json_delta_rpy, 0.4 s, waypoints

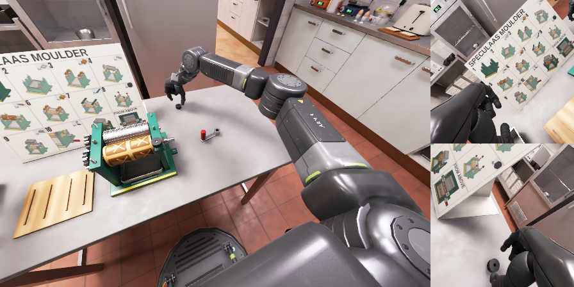R 703 -116 850, 0 -1 -100, 77 63 0, 28, tips 15 17 124, 15 77 125, 6 43 74, -10 40 66, -21 39 60. L 512 419 1013, 0 0 -100, -98 19 0, 17, tips 17 -24 106, 17 -69 107, 6 -44 74, -10 -40 66, -21 -40 59. Base. Camera 141 -31 1266, 53 -29 -80, -40 -91 6

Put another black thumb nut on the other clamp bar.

{"right": {"position": {"x": 2.9, "y": -3.4, "z": -12.0}, "grip": 0.23, "thumb": {"thumb_x": 0.5, "thumb_y": 7.5, "thumb_z": -1.0}, "index": {"index_x": 0.5, "index_y": -6.5, "index_z": -1.0}, "middle": {"middle_x": 0.2, "middle_y": 0.0, "middle_z": -0.9}, "ring": {"ring_x": -0.1, "ring_y": -0.3, "ring_z": -0.3}, "little": {"little_x": 0.2, "little_y": 0.0, "little_z": 0.1}}, "left": {"position": {"x": 0.1, "y": -0.3, "z": -0.2}, "rotation": {"roll": 0.3, "pitch": 0.1, "yaw": -0.7}, "thumb": {"thumb_x": 0.0, "thumb_y": -0.1, "thumb_z": -0.1}, "index": {"index_x": 0.0, "index_y": 0.1, "index_z": -0.1}, "middle": {"middle_x": 0.0, "middle_y": -0.2, "middle_z": 0.1}, "ring": {"ring_x": 0.0, "ring_y": 0.0, "ring_z": 0.2}, "little": {"little_x": -0.5, "little_y": 0.0, "little_z": -0.7}}, "base": {"forward": -0.5, "left": -0.3, "turn_left": -0.1}}
